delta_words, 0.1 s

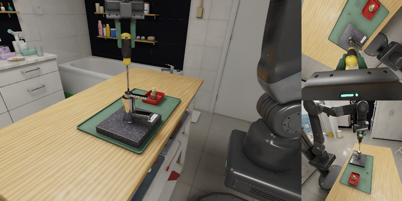R -77 89 560, 0 100 0, 97 0 22, 31. Base. Camera 419, 1 47 88, 100 -3 0

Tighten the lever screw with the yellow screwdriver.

R right 1 down 5 cw 18 close 9 B500500500
